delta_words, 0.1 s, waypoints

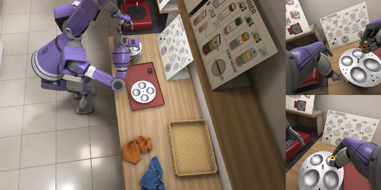R 23 1377 1088, -7 90 42, 99 -1 17, 5, tips 15 32 124, 16 60 126, 7 44 69, -10 40 61. L -31 1367 1217, 8 96 -26, -96 0 -27, 51, tips 15 -2 124, 15 -92 126, 6 -44 74, -10 -40 66. Base. Camera 1551, 6 90 44, 100 -7 0

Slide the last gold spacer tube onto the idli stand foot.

R left 13 up 2 away 15 ccw 3 close 5t500505499i501496499m500500501r500500501 L left 1 down 1 away 1 tipaway 0 close 1i500500500m500500500r500500500 B500500500
